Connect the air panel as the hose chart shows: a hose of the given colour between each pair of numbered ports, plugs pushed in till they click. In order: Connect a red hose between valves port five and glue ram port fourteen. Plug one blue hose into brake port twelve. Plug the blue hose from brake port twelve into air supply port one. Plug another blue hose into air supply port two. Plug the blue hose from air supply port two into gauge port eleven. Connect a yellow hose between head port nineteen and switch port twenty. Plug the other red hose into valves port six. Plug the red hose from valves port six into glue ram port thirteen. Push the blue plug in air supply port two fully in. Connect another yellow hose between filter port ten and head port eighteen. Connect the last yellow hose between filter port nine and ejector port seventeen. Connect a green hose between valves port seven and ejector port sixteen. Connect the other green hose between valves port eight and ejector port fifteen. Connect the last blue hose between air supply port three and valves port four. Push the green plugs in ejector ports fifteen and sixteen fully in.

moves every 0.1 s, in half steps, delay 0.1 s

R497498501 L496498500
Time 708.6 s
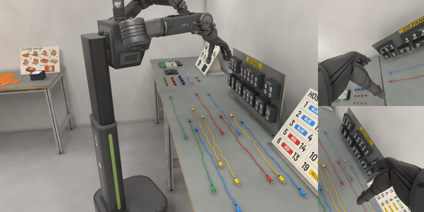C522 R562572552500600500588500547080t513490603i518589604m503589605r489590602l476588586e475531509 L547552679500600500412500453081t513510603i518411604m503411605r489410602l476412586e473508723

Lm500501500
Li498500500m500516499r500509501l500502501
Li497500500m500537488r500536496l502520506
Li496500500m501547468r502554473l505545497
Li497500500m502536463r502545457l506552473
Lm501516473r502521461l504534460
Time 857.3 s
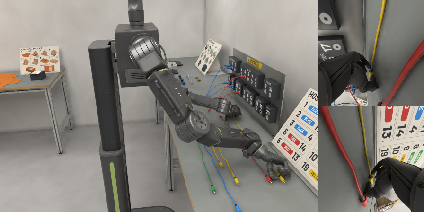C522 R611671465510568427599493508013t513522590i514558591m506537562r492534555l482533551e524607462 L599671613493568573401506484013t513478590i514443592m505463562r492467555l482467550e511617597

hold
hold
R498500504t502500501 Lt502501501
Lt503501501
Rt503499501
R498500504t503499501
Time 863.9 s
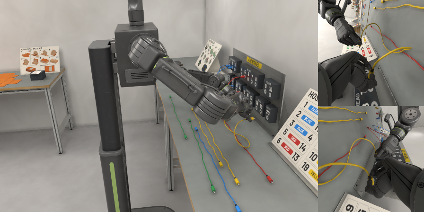C522 R599640537563577506498494600003t513527590i517548592m506538552r492536547l482535543e538583450 L600644572563578505485506599003t513473590i516453592m506462553r492464547l481465543e513604637

R539502516 L576520509
R524498510 L549512507
R510498506t502507497i500494496 L528506505t503492496
R505498504t502504498i500496497 L516504502t502493497i500506497
Rt502503499i500497498m500500501 Lt502496498i500503498r500500499
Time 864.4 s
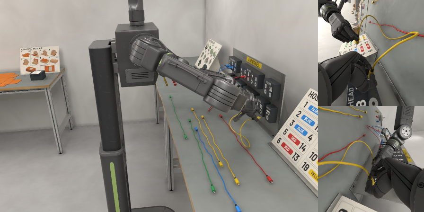C522 R608641540563577511491493599003t514527590i516548592m506538552r492536547l482535543e546577456 L616649573563578500492506599003t514473590i516453592m506462553r492464547l481465543e524599631

Rr500499501 L504500502t501497499i500502499r499500500
Rm500499502l500499501 Lm500500501r500500501l501501501
Lr500501501
hold
hold
hold
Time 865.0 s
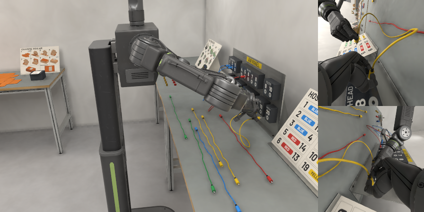C522 R608641541562577511491493599003t515527590i516548592m506537554r492535548l482534544e547576457 L617649574563578500492506599004t515473590i515452592m506462554r492465548l482466544e525598630

hold
L496498498
R496498498
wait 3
L504496500500500496500
L511496500501500492500
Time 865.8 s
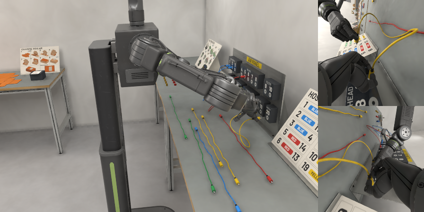C522 R608641540562577511491493599003t515527590i516548592m506537554r492535548l482534544e547576457 L617649573563578500492506599004t515473590i515452592m506462554r492465548l482466544e525598630

L514496502501500492500
L513496501500500494500
L510496502
L508496501
hold
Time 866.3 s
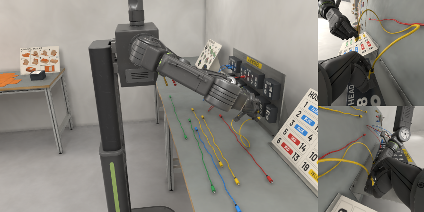C522 R608641540562577511491493599003t515527590i516548592m506537554r492535548l482534544e547576457 L620648574566575500492507599004t515473590i515452592m506462554r492465548l482466544e526598628

hold
Rt499504498r500500501
hold
hold
hold
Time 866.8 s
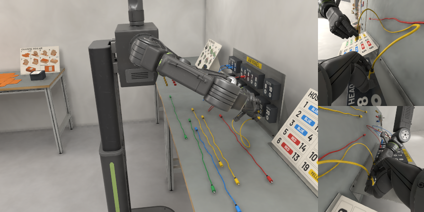C522 R608641540562577511491493599003t514527590i516548592m506537554r492535549l482534544e547576457 L621648574566575500492507599004t515473590i515452592m506462554r492465548l482466544e526598628

L498498499t499494497i501506497m500500501r500500501
Lt500490496i502509495
Lm500500499r500499499
Lt500489495i502510494l500499499
hold
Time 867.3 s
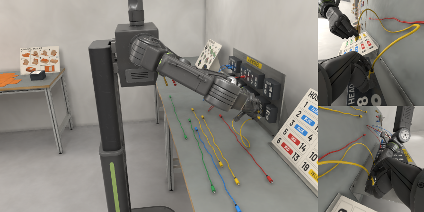C522 R608641540562577511491493599003t513527590i516548592m506537554r492535549l482534544e547576457 L621648574566575500492507599003t514473590i516452592m506462554r492464548l482466544e526598628

L498498499t501489495i502511494
L499500502t501486493i502513492
L503500503t502484492i504515491
L505498504t502482490i504517488
L507498503t503481489i504519487
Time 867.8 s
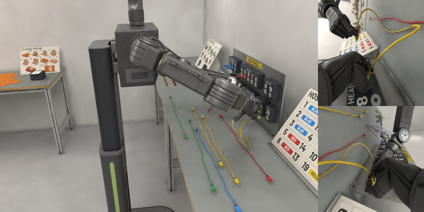C522 R608641540562577511491493599003t513527590i516548592m506537554r492535549l482534544e547576457 L621649574566575500492507599003t514473590i515452592m506463553r492464547l482465543e526598627

L509498504t503479487i505520485
L509498504
L511498505
L511498505
R499500502 L513498505
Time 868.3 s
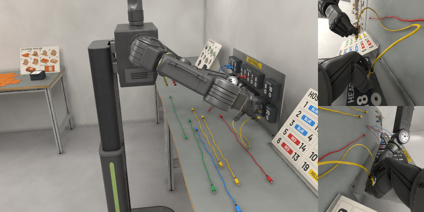C522 R608641540563577511491493599003t513527590i516548592m506537554r492535549l482534544e547576457 L622648574566575500492507599003t514473590i515452592m506463553r492464547l482465543e527598626

L515498506
L515500506
hold
L507498505
L501498503
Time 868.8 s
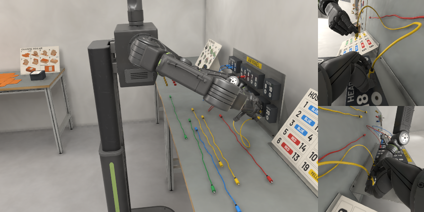C522 R608641540563577511491493599003t513527590i516548592m506537554r492535549l482534544e547576457 L623648574566575500492507599002t515472590i515452592m506463553r492464547l482465543e528598625

L494498500
L492498499
hold
hold
Lt501483490i504517488m500499499r500500499
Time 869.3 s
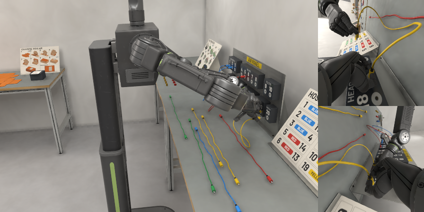C522 R608641541562577511491493599003t513527590i516548592m506537554r492535549l482534544e547576457 L623648574566575500492507599002t514472590i515452592m506463553r492464547l482465543e528598626

Lt501488494i503513492r500499499l500500499
Lt500490495i502511493
Lt501492496i502509495
Lt500497499i500503499r500501500l500500501
Lt500501500i497499500l500500501
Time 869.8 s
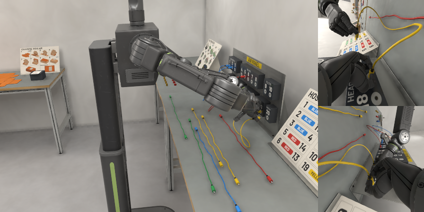C522 R608641540562577511491493599003t513527590i516548592m506537554r492535549l482534544e547576457 L623649574566575500492507599003t513473590i518453592m506462552r492463546l481465542e527598626

Li498498500
Lt500502500i499498500
Lt500502500i499497500
L497498501t501506501i499493499m500501502r500500501l500500501
Rt501503499 Lt501506500i499492499m500501505r500501503l501502502
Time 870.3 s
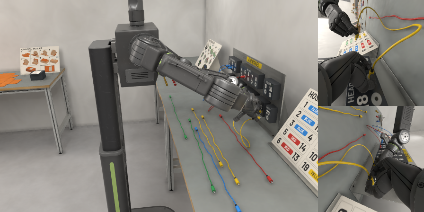C522 R608641540562577511491493599003t513527590i516548592m506537554r492535549l482534544e547576457 L622648574566575500492507599008t513475591i515449593m506462552r492464547l481465543e527598626

Lt501503500i499495499l501502505
Lm500500505r500502505l500501503
L496496500t500499500m500500505r500500504l500500502
L489488500t500499500r500500503l500500501
L478478502m500501503r500500503l500500501
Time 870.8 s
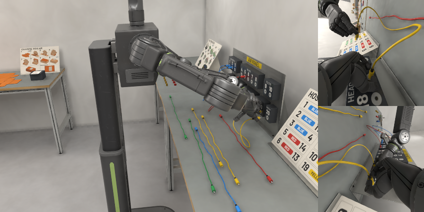C522 R608641540562577511491493599003t514527590i516548592m506537554r492535549l482534544e547576457 L622648574566575500492507599014t514479591i514443592m506463560r492466552l482466547e527598626

R497498507 L457460506l500500501
R498498514 L435442517l501501502
R498498525 L411428526r500500501l501501502
R502500533 L397424536500498500500
R506504537 L395434539499490502500
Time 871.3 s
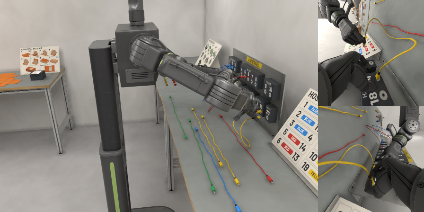C522 R608641543562577511491493599003t514527590i516548592m506537554r492535549l482534544e547577458 L612639577566575501492506599013t514479591i514443592m506464562r492466555l482467549e522597637

R512510539 L403450536499480502500
R518516540 L415470532498468504500
R525522540 L426486528498458504500
R529526540t501504498 L433496527498452506500
R532526537t501505498i500495498r499500499 L438500524498448504500
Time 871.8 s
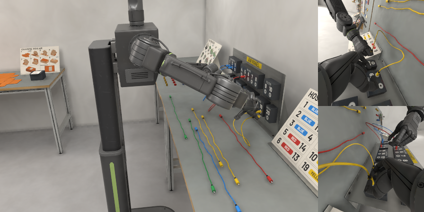C522 R612644551562577511491493599003t514527590i516548592m506537554r492535549l482534544e550579466 L594632584564576512475506597013t514479591i514443592m506464562r492466555l482467550e507598649

R531522530t501506498m500501499l500501499 L450500521498456504500
R527514518t501507497i501494496r500501498 L461500516499466502500
R520508508i501493496 L474500511499476502500
R514504503t502508496i502492495m500500499 L484500507
Rt501506498i501494497 L490500503500492500500
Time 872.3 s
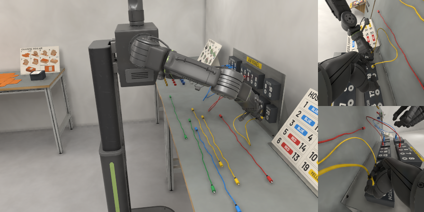C522 R618648556562577511490493599003t514527590i515548592m506538553r492536547l481535543e556575478 L586632588557578526451507587013t514479591i514443592m506464562r492466555l482467550e496605647

Rt501503499i501497498
Rm500500501r500500501
R496498498l501499501
Rr500499501
hold
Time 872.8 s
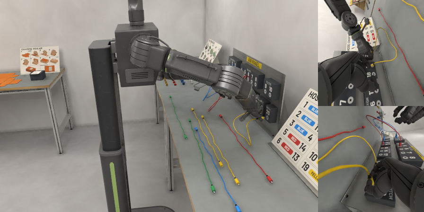C522 R619649556562577511491493599003t514527590i516548592m506538554r492536548l482535543e557573480 L585632588557578527449507586013t514479591i514443592m506464562r492466555l482467550e495606646

R495500502
R494506509500498504500
R508500501500498506500e531420582
R519494497500500506500t500504498i500496498m500499501 L498498499
R523488490t500505498i500495498
R516490493m500500499r499501499l500501499
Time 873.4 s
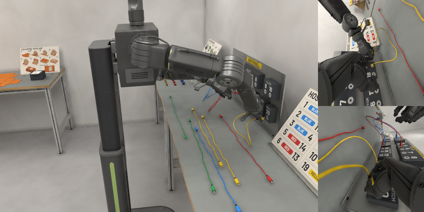C522 R620650556560579512490493599003t514527590i516548591m506538554r492535548l482534544e560565488 L585632588557578527449507586013t514479591i514443592m506464562r492466555l482467550e495606646

R508494497t500503499i500496499
R505496498i501496498m500500499e500500511
Rt500504498l500500501
Rt500505498i501495497
Rt500506497i501494497l501500500
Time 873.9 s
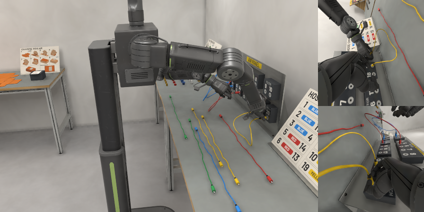C522 R622648556560579511491493599003t514527590i516548592m506537553r491536547l482535543e561562492 L585632588557578527449507586013t514479591i514443592m506464562r492466555l482467550e495606646

Rt500507497m500501499l500500499
Rt500508497i501493496
Rt501511495i502490494
Rt502517491i504485490m500500501l500500501
Rt502521488i504482486l501500500
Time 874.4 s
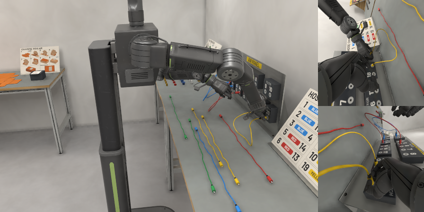C522 R622648556560579511491493599004t514527590i515548592m506538553r491536547l481535543e561562492 L585632588557578527449507586013t514479591i514443592m506464562r492466555l482467550e495606646

Ri504481486
Rt502522487m500500499
hold
Ri504480485
hold
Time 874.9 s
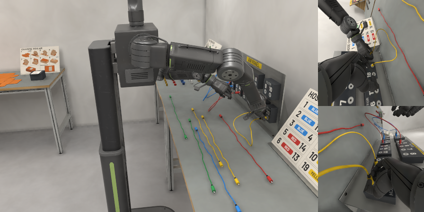C522 R623648556560579511491493599003t515527590i516548592m506538553r491536547l482535543e561562492 L585632588557578527449507586013t514479591i514443592m506464562r492466555l482467550e495606646

hold
R503500499e498504504
R505498498e500504506
R507498499e501506509
R509498499e499506508
R512498498e500506511
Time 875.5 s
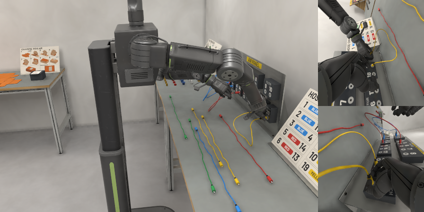C522 R623648556560580511491493599003t514527590i516548592m506538552r491536547l482535543e561562492 L585632588557578527449507586013t514479591i514443592m506464562r492466555l482467550e495606646

R514498497e499504513
R514500497e499504513
R514500497e499504513
R512500496e500506511
R514500497e499506513
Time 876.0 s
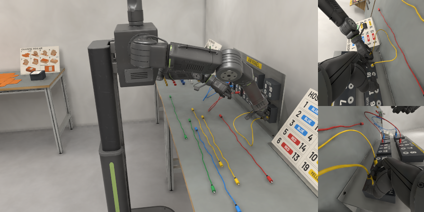C522 R624648556560580511490493599003t515527590i516548592m506538552r491536547l482535543e561563493 L585632588557578527449507586013t514479591i514443592m506464562r492466555l482467550e495606646

R514500497e500506511
R512500496
R505502498
R497502497
R496502498
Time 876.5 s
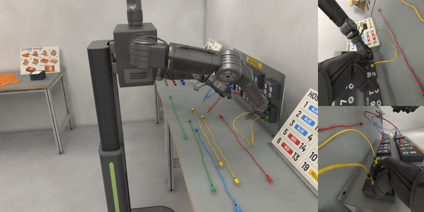C522 R624648556560579511490493599003t516527590i516548592m506538552r491536547l482535543e561564493 L585632588557578527449507586013t514479591i514443592m506464562r492466555l482467550e495606646

hold
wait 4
Rt501511494i502489493
Rt501500500i500499500
Rt500499500i500501500
Rt500498500i500502500
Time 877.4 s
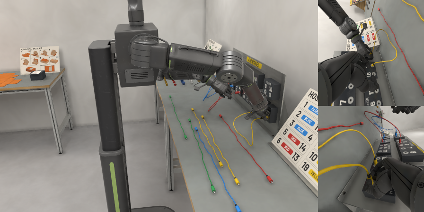C522 R624648556560579511491493599004t515527590i516548592m506538552r491536547l482535543e561564492 L585632588557578527449507586013t514479591i514443592m506464562r492466555l482467550e495606646

Rt500497500i500503500
Rt500497500i500503500
Rt499493501i499508500m500499504r500498502l500500502
Rt499497500i499507499m500498506r500499503l500499504
Ri499505499m500499507r500498505l500498507
Rm499500505l500498507
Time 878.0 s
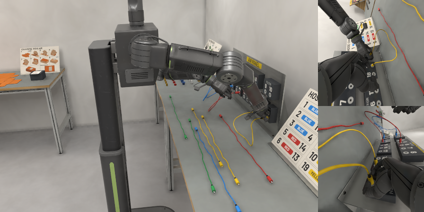C522 R624648556560579511491493599012t515521591i515555592m506537554r491535548l482535543e561564491 L585632588557578527449507586013t514479591i514443592m506464562r492466555l482467550e495606646

R494496498m499500504r500500502l500500506
R488488497r500500502l500500505
R475476492
R457460484499502502500r500500502
R434446475499506502500l501500500e471526376
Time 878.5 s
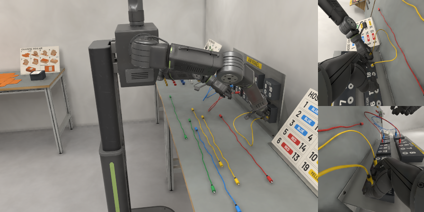C522 R623647556560579511491493599013t514521590i514558591m505536562r491534554l482533553e561564489 L585632588557578527449507586013t514479591i514443592m506464562r492466555l482467550e495606646

R416432461500510500500r500500501l500500499e447550349
R405426446499514497500e430562348 L494498498502498501500
R402430432500518496500i500499500l500500498 L488500502503494499500
R402448423499524493500 L478502506503486499500
R401472414498530495500 L465506512503478499500
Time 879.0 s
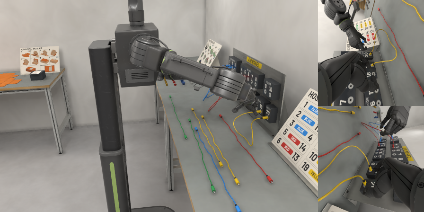C522 R608636548560580506498494600013t514521590i514558591m505536562r491534555l482533552e551572462 L585632588556578528448506585013t514479591i514443592m506464562r492466555l482467550e495607646

R401492410498536495500l500500499 L455510516503470499500
R399504405498540495500 L449510520505464498500
R401512403498542495500 L446510521505462498500e443534466
R403516404498542495500 L446512521506462496500
R421518407498544495500 L453514524505462498500
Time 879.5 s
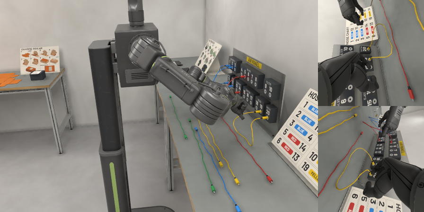C522 R589633530562578491520495598013t514521590i514557591m505536562r491534555l482533550e533582443 L577634591551577540433505574013t514479591i514443592m506464562r492466555l482467550e486611642

R446522409496546494500 L466520525505460498500
R475526414495548496500e456508476 L480524527505460498500
R495530416495550496500e469508485 L491528527505460498500
R508532417495550496500e477510493 L496530526505462498500
R513534417496550494500e482512497 L496530524505462498500e487526447
